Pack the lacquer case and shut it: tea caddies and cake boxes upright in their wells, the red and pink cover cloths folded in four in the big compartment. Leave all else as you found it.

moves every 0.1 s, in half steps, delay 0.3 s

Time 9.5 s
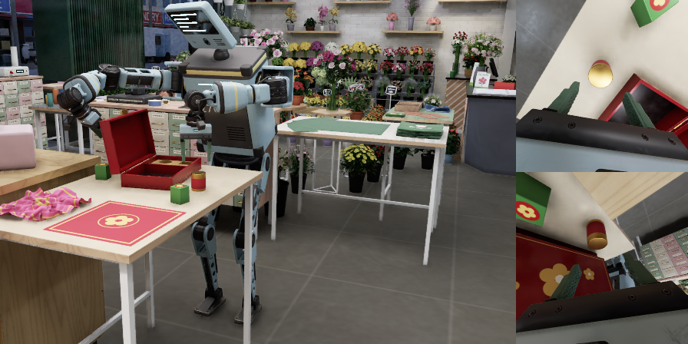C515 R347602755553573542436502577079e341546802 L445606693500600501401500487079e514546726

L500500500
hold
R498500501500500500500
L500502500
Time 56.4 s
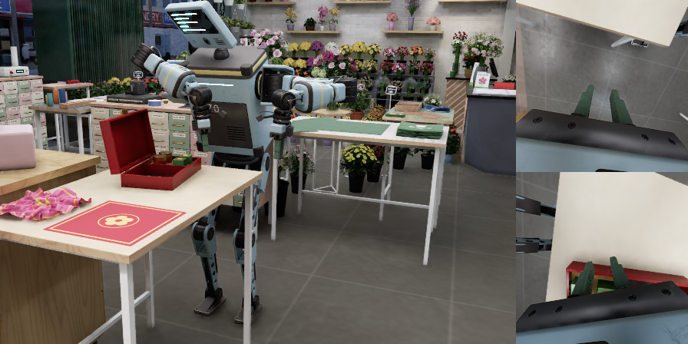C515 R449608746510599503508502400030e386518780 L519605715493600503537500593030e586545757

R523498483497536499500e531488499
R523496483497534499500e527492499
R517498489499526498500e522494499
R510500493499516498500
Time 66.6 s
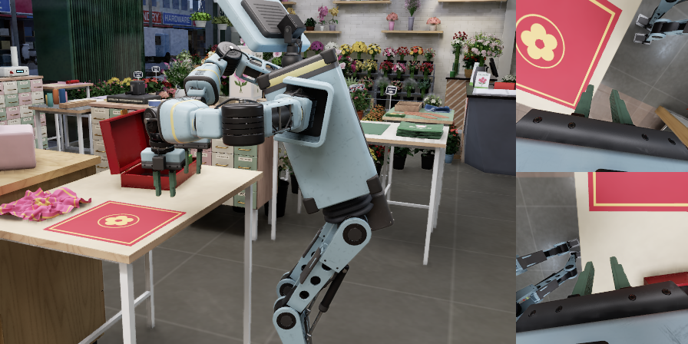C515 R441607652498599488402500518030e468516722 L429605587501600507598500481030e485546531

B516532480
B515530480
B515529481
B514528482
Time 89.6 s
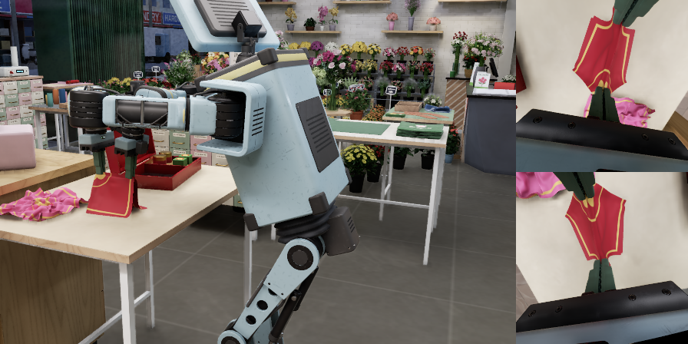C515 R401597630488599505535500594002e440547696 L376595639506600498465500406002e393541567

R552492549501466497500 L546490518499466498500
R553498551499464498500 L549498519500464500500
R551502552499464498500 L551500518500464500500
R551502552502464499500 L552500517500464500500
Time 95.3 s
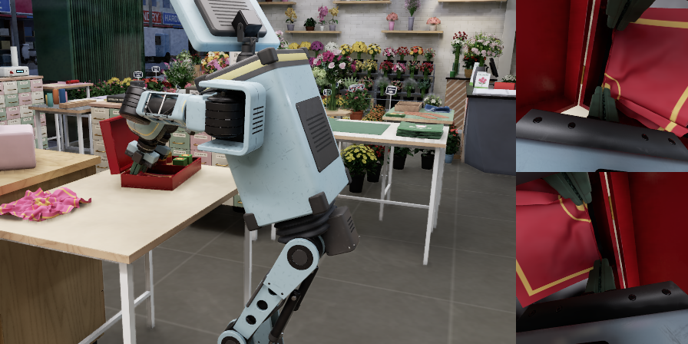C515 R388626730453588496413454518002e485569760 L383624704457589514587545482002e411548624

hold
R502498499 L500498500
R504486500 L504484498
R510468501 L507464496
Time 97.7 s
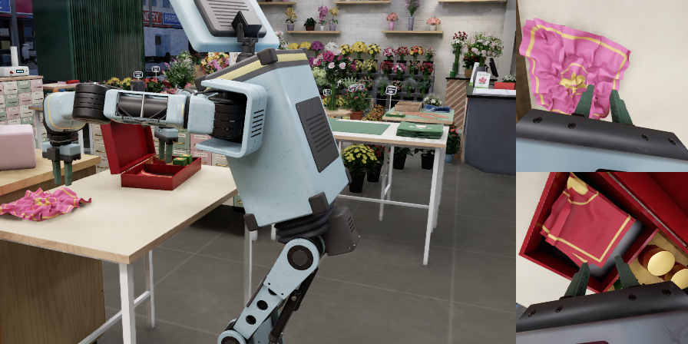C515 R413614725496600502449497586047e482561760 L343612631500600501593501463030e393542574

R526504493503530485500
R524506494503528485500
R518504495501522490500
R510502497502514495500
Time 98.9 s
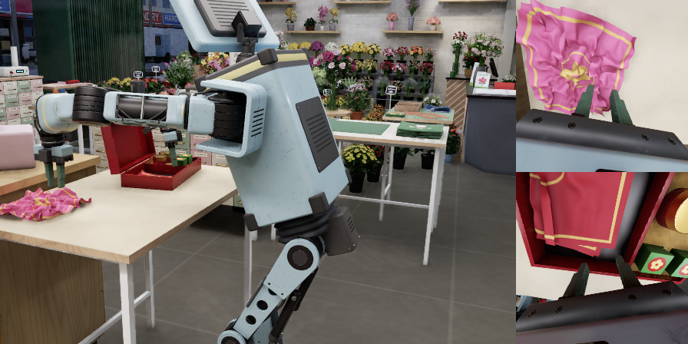C515 R421618722513599502480501598051e481564759 L342612630500600500593500463030e393543574

R500534500e504512498
R500530500
R500524500
R500514500
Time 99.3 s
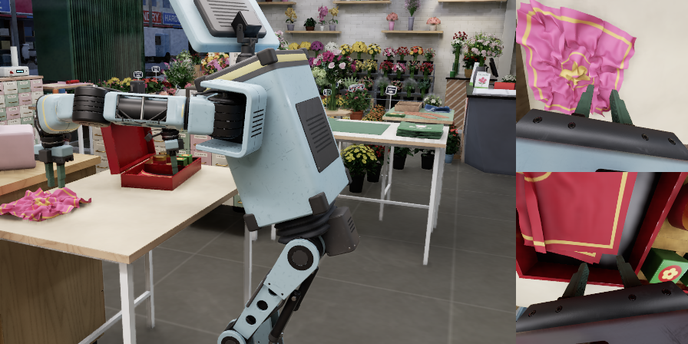C515 R421626722511599502482500598051e482566759 L342612630500600500593500463030e393543574

hold
hold
hold
hold
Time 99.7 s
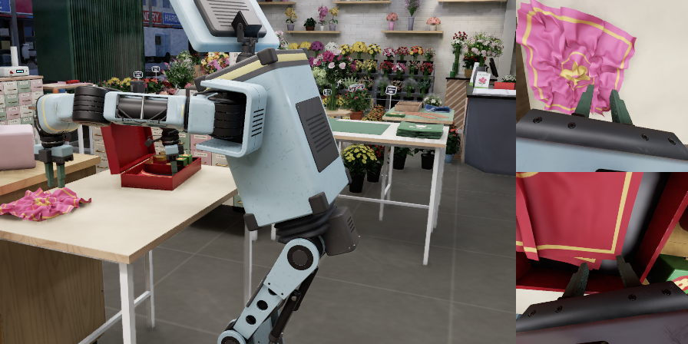C515 R421629722511599502482500598051e482568758 L342612630500600500593500463030e393543574

R501502502
R501506502
R500506500
R500506500
R500506500
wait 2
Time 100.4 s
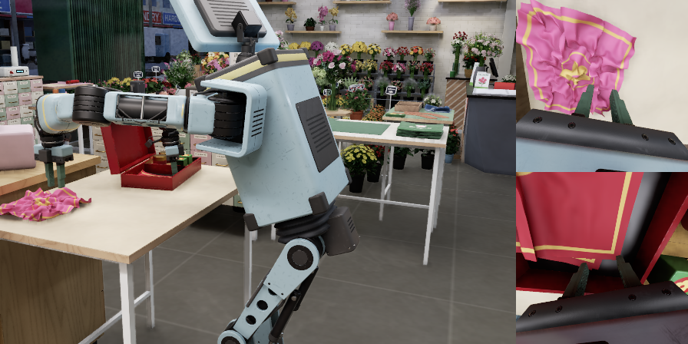C515 R421630722511599502482500598051e482568758 L342612630500600500593500463030e393542574

R500506500500502500490
R501506502500502500490
R500504504500500500490
R500504509
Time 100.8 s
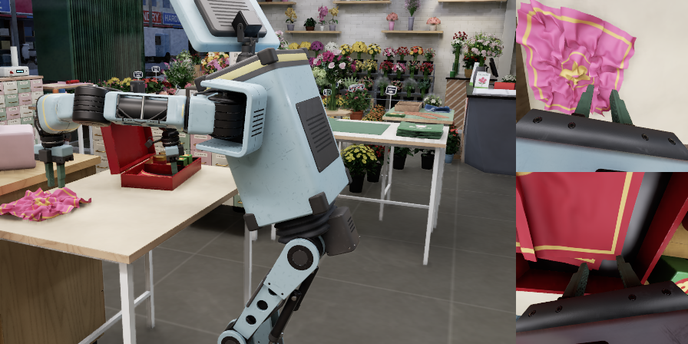C515 R421630722510599501482501598047e482568758 L342612630500600500593500463030e393543574

R499504510502500499490
R499506510
R499504507500500500493
R500504509
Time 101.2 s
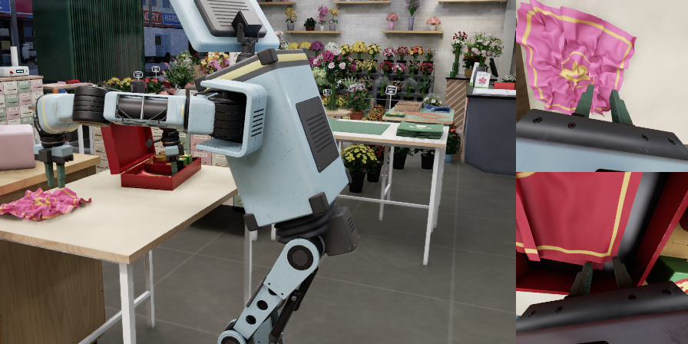C515 R421630724510599501482501598030e483568759 L342612630500600500593500463030e393543574

R500506509500500500496
R500506509
R499504507
hold
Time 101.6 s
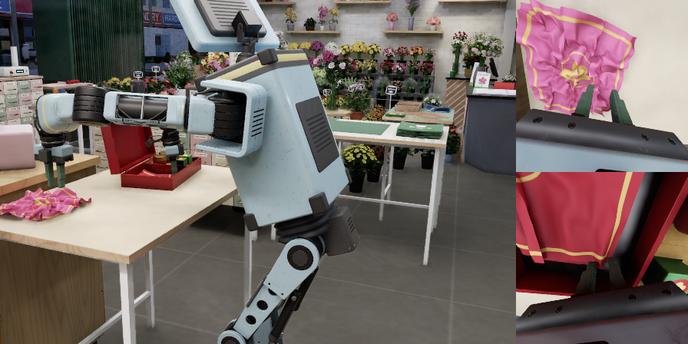C515 R421630725510599501482501598019e483568759 L342612630500600500593500463030e393543574

hold
hold
R501490502
R501472502
R497444499
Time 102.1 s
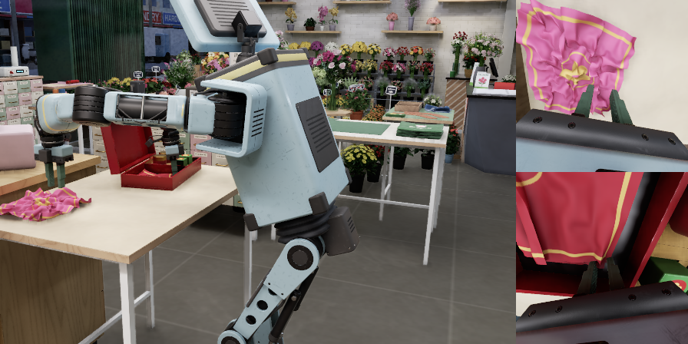C515 R421630726510599501482501598019e483568759 L342612630500600500593500463030e393543574

R498428496500498500500
R499438485500492500500
R495462473498484501500
R491480457495476503500
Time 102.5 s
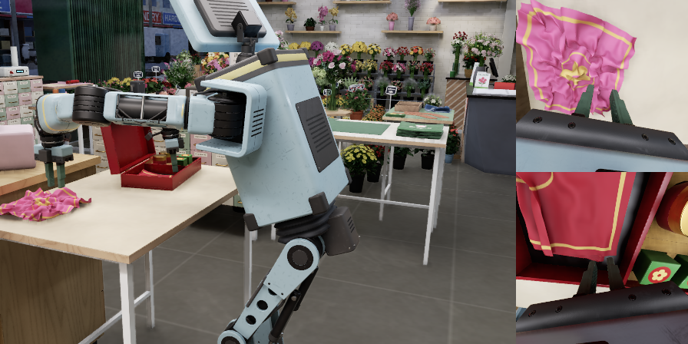C515 R421620726510599501481501598019e483564760 L342612630500600500593500463030e393542574

R489488449493470504500 L500502500
R488492445494466506500 L501506502
R487492443494466506540e475494484 L501514502
R487492446494468506540 L500518504
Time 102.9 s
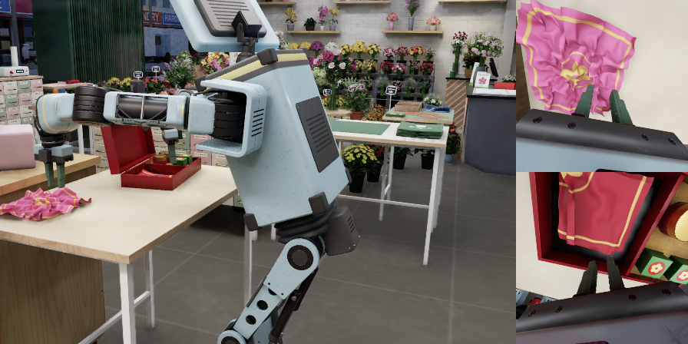C515 R419614717508600500465503594019e479563758 L342612630500600500593500463030e393543574

R487492446494468506540 L500520504
R488494445494468506540 L500526504
R488492445494468506540 L502530504
R488492445495466507527 L502532504
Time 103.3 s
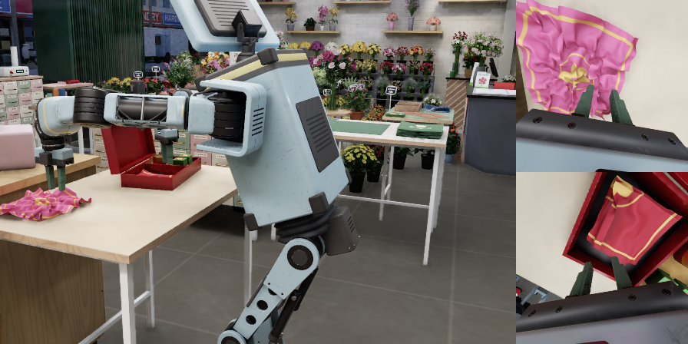C515 R416612703503600496439505579056e474562754 L342616631500600500593500463030e393545575

R488492445495466507500 L499530503
R488492445497468506500 L500530500
R488492445497468506500 L500528500
R488492448497468506500 L500524500
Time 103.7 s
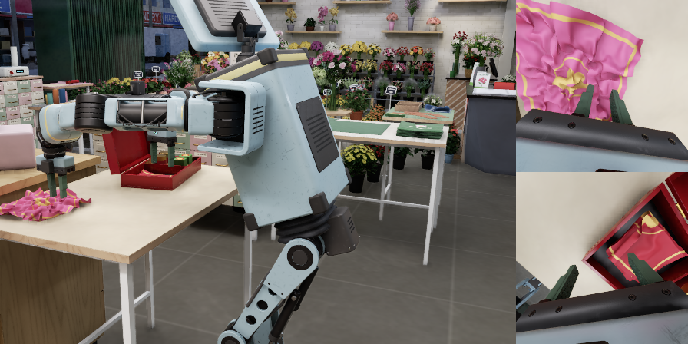C515 R413610693500600493423504564090e468563749 L342622631500600500593500463030e393549577

R488492452497470506500 L502520499
R492494464497478506500 L500518500e500502504
R495496478497488504500e491492491 L500516500
R499498489499494503500
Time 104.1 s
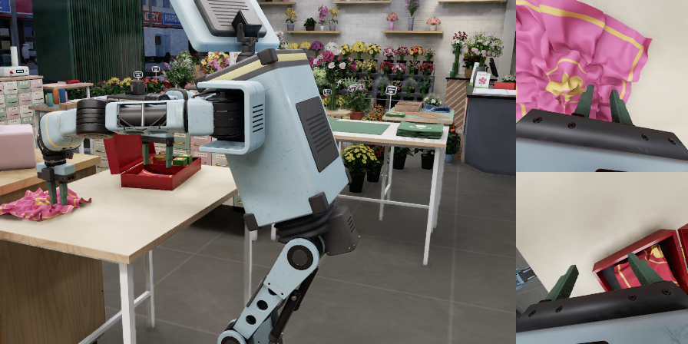C515 R410608681497600491410502543090e462563743 L342628631500600500593500463030e393552577

hold
hold
hold
R500500500
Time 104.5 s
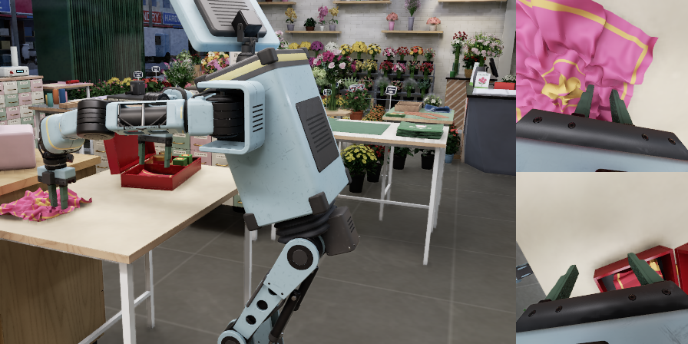C515 R410608678495599489407500537090e461562742 L342630631500600500593500463030e393552578

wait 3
L500504500
L500506500
L500506500
L500506500
L500508500
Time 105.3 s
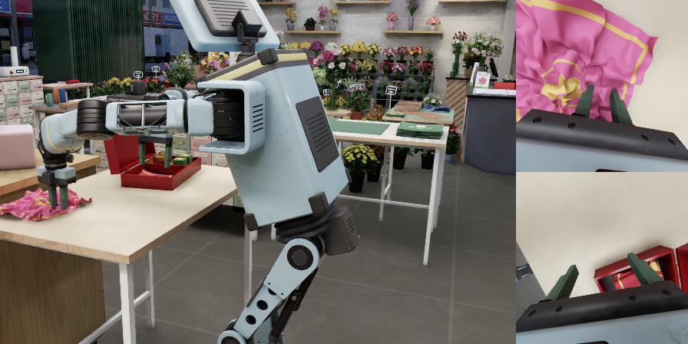C515 R410608678495599489407500537090e461562742 L342630631500600500593500463030e393552578

L500510500
hold
hold
hold
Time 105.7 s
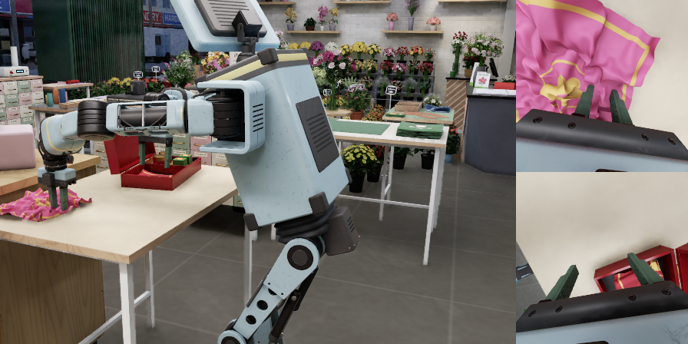C515 R410608678495599489407500537090e461562742 L342631631500600500593500463030e393553578

L504508500
L513506500
L527506499
L544506497
L557504496
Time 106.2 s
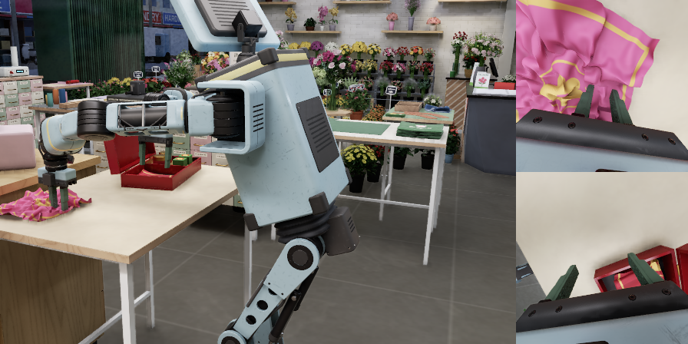C515 R410608678495599489407500537090e461562742 L343631631500600500593501463030e393552577

L566504496
L569504497
L569504497
L569504497
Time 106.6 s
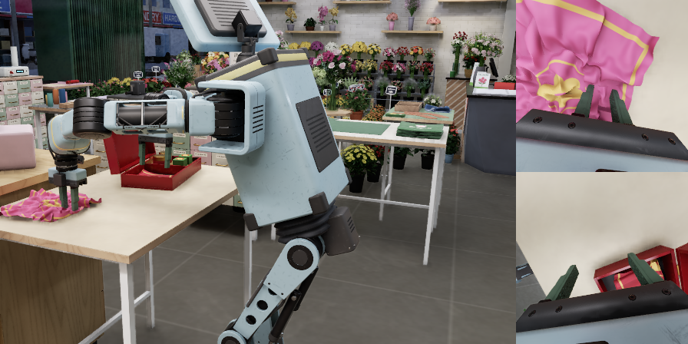C515 R410608678495599489407500537090e461562742 L354631631499600500593501463030e393549570

L572504498
L572504498
L569504497
L569504497
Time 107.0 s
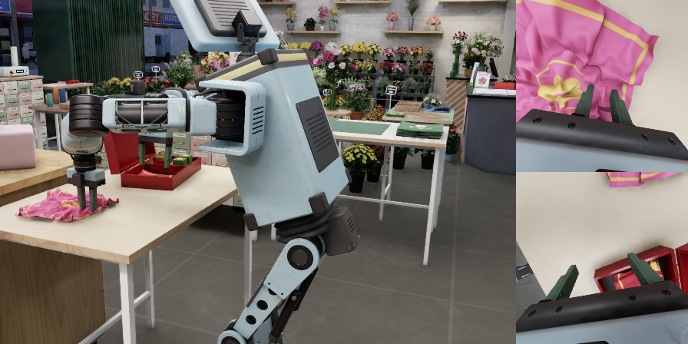C515 R410608678495599489407500537090e461562742 L371631631499600500593501463030e393547563

L572504498
L571504496
L571504496
L569504497
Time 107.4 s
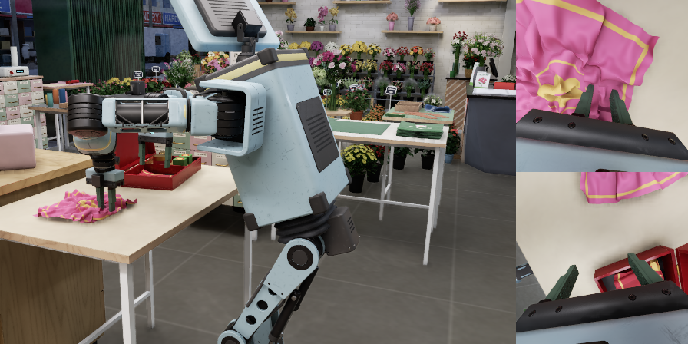C515 R410608678495599489407500537090e461562742 L384631630499600500593501463030e393546560

L569504497
L569504497
L564504497
L554504498
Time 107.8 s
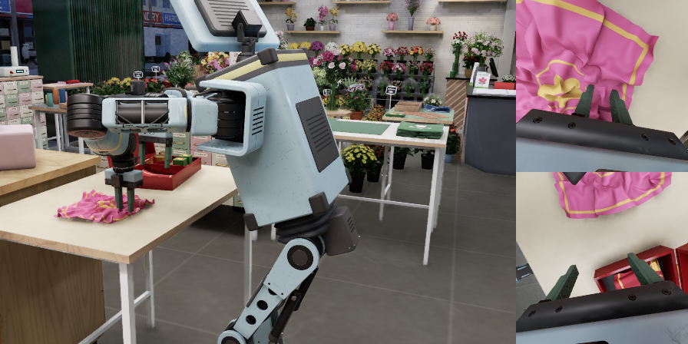C515 R410608678495599489407500537090e461562742 L400631630499600500593501463030e394547559

L538504498
L522504499
L511504499
hold
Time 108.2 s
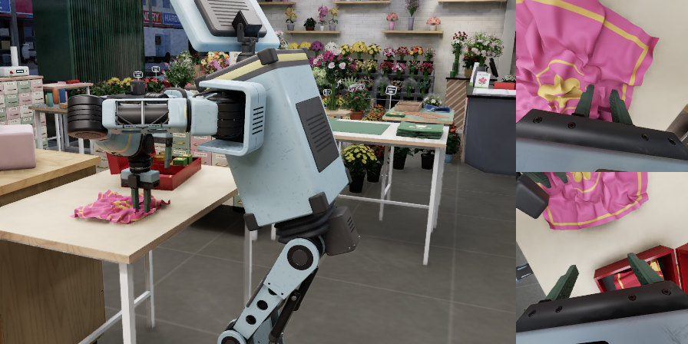C515 R410608678495599489407500537090e461562742 L409631630499600500593501463030e393548560

hold
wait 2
L501490497
L501472497
R499500498 L497446499
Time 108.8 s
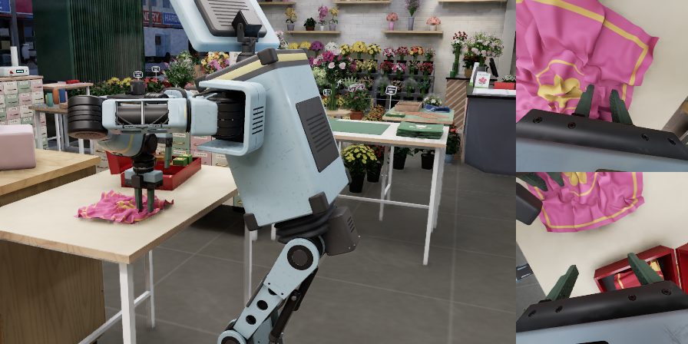C515 R410608678495599489407500537090e461562742 L410631630499600500593501463030e393548560

R497502495 L491430496501500497500
R492504481 L472440481
R489508467 L450458466504500498540e515474444
R482512455 L431474453505500497540e520484432
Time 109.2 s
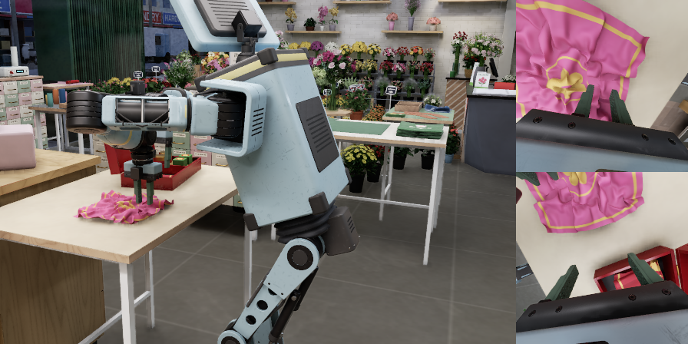C515 R410608677495599489407500537090e461562742 L410620629500600500593500463030e394542557

R480514450 L424482448505500497540
R481512449 L421486447504500498537
R484512454498500501500 L428488450504500498500
R486508466 L446492463504500498500
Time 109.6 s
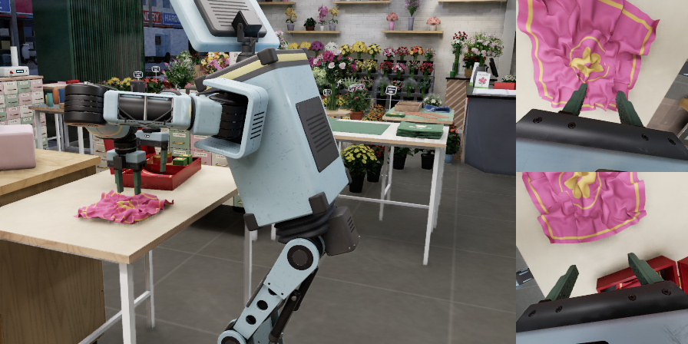C515 R406610668496599489407500537090e455563734 L396613620502600504593499463067e398539543

R490506478 L467496477
L485498490
L495500498500500500500
R500500500
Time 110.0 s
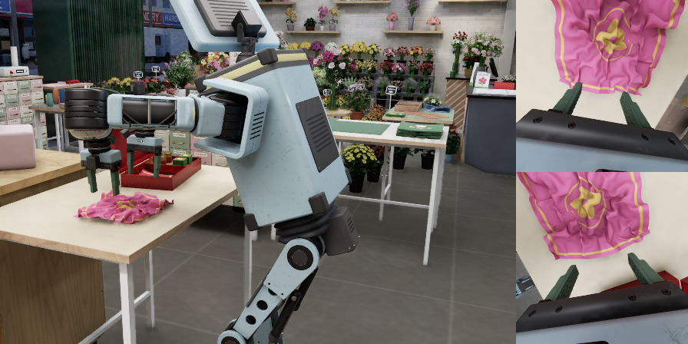C515 R403612661495599489407500537090e452564728 L384611611504600506593499462084e401540536

hold
hold
hold
R504512498499496498500 L509510491501496502500
R507526496499492498500 L516522483501494502500
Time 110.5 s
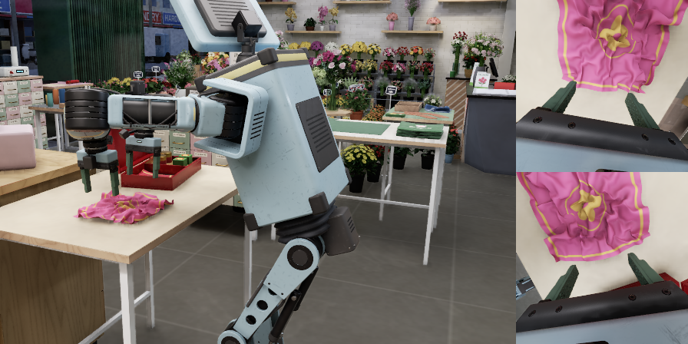C515 R403612660495599489407500537090e451564727 L383611611504600506593499462090e401540535

R507540496 L514538483500494500500e505510488
R504550500500496500500 L509550491500496500500e500510500
R501556502 L503554496e497520504
R498554501 L500554500e495524507
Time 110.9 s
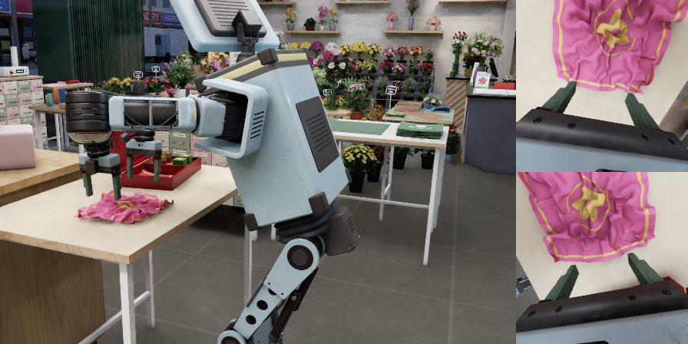C515 R404618660496599488406501534090e452567727 L385616608503600507594500466090e403542533

R501548497 L502550499
R500536500 L502536499
R500518500 L500518500
hold
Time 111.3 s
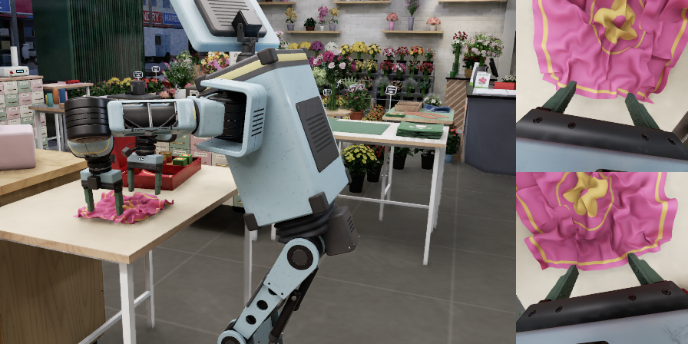C515 R404629660497599488406501533090e453573726 L386627608503600507594499466090e402546534

R500500500
hold
hold
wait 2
R500502500 L500502500
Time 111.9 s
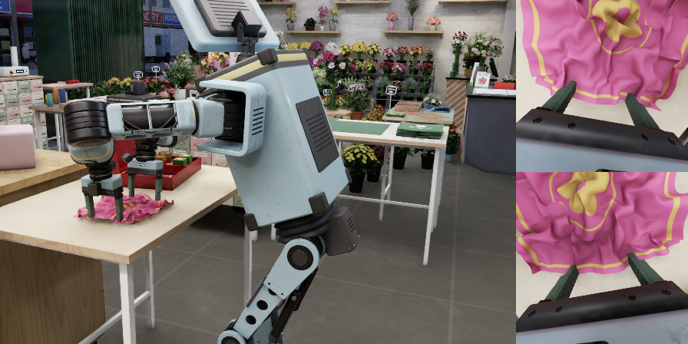C515 R404632660497599488406501533090e454574726 L386630608503600507594500466090e401547535

R500504500 L500506500
R499506498 L500508500
R499506498 L500506500
R500508500
R500508500 L500506500500500500500
hold
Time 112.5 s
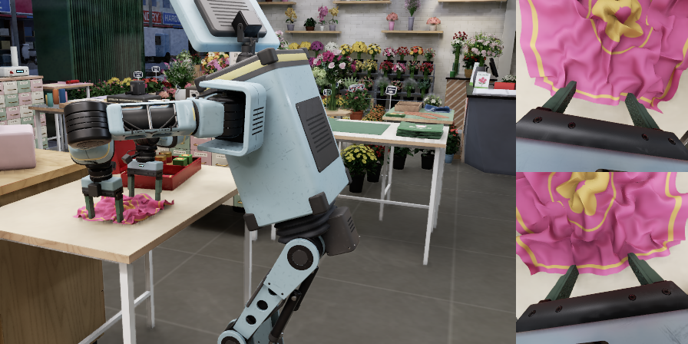C515 R404632660496599488406500533090e454575726 L386630608502600507594500466090e401548535

hold
hold
R500508500500500500504 L500506500499500498505
R502508504 L500504496
R502508508500500500506 L498504492499500498508
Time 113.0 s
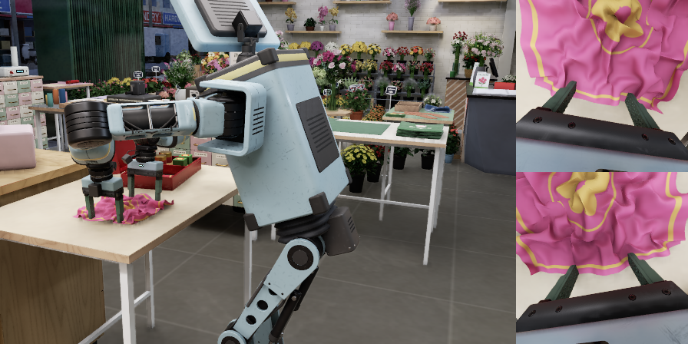C515 R404632660496599488406500533090e454575726 L386631608501600507594501466090e401548535

R504508512 L496504488
R505506513502500499506 L495504487499500498506
R504506516 L494504485
R504506516500500500504 L494504485499498498504
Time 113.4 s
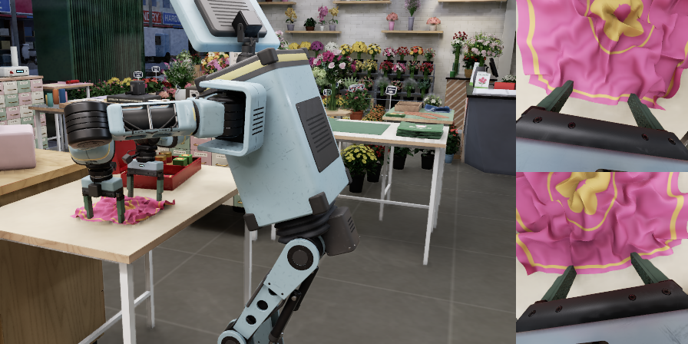C515 R405632661496599488406500533100e454575727 L385631607501600507594501466100e402548534

R504506516 L497506486
R504506512 L499504489
L499504494
hold
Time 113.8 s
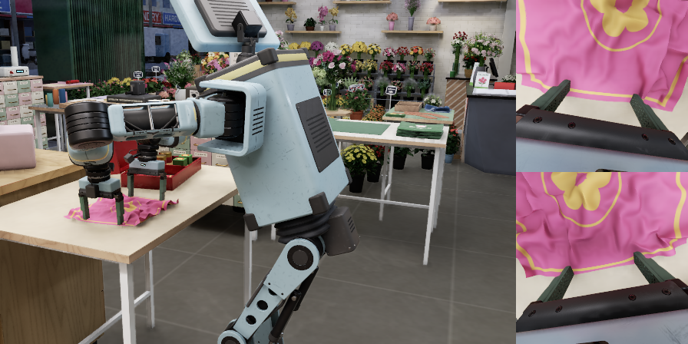C515 R405632663496599488406500533110e456575729 L384631604501600507594501467110e403548532

hold
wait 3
R502490504 L501488497
R500470504 L499468498
R496438497501502502500 L500438504501500497500
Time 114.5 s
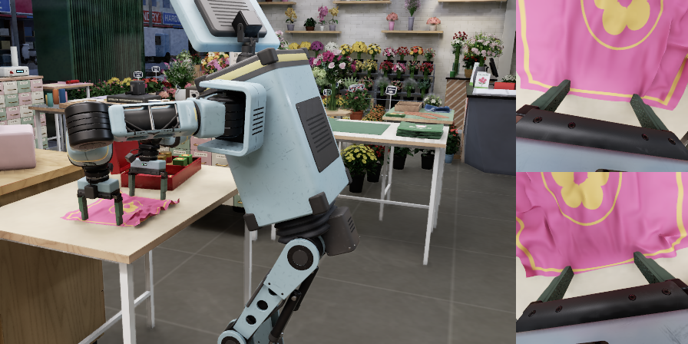C515 R406632664496599488406500533110e456575730 L384631604501600507594501466110e403548531

R496422488502502499460 L504422512501500497460
R494436481502500499460 L507436517499500498460
R494462481500500500460 L506460519500500500460e495478512
R496484488500500500460 L503484514500500500460
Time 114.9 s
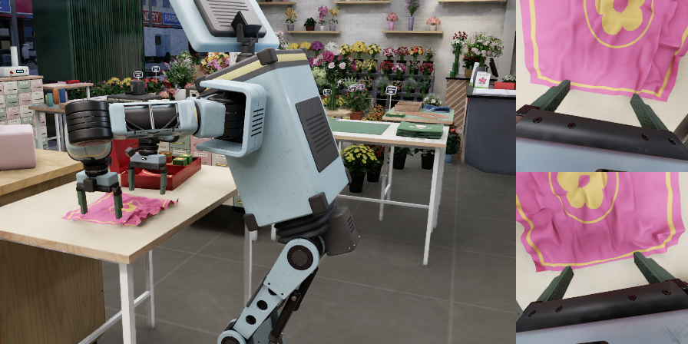C515 R405623664496599489406500534110e454569730 L384621604503600507594500467110e404544530

R498494496500500500460 L500496504500500500460
R499500498500500500472 L500502500499500498472
R499500498
L500500500
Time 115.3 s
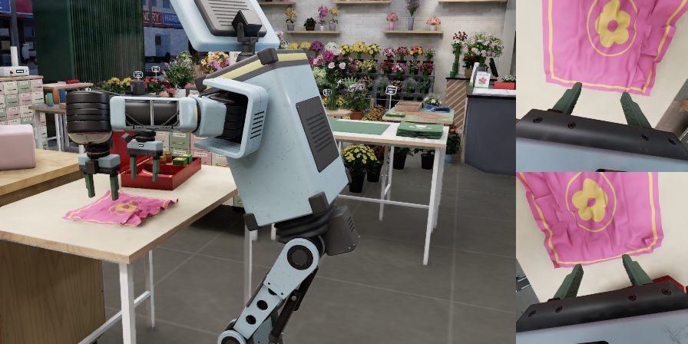C515 R404615661496599489406500534057e452566727 L385613607503600507594500467057e404541531

hold
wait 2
R499510503 L499510498501500502500
R497524504500498500500 L495522496501498502500
R494540506 L494540494
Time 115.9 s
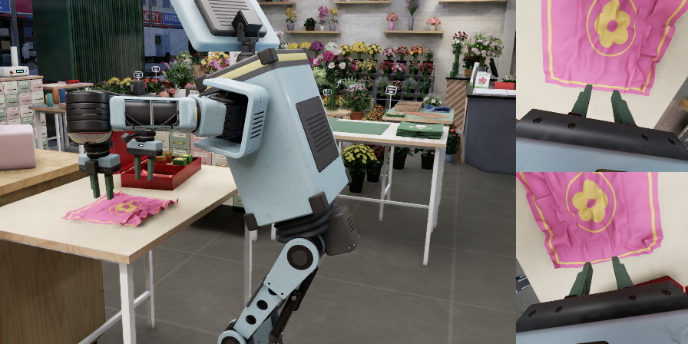C515 R404615660496599489406500534036e452566727 L385613607503600506594499467036e403541532

R490550507497496499500 L493552492500498500500
R493552504 L494554494501498502500
R496546502 L496546497
R500536500 L500536500
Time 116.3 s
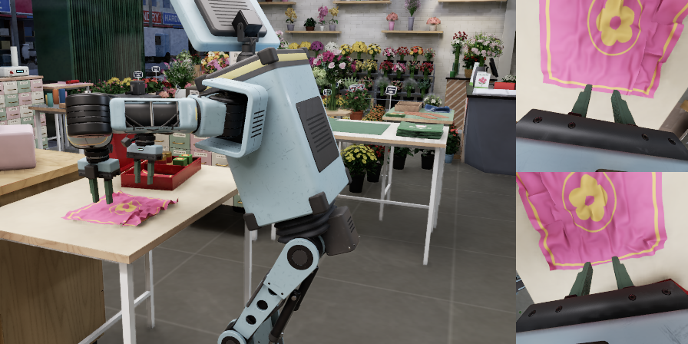C515 R403623662497599488405500532036e453571727 L384621606503600507595500468036e403545532

R500526500 L500526500
R500514500 L500514500
hold
hold
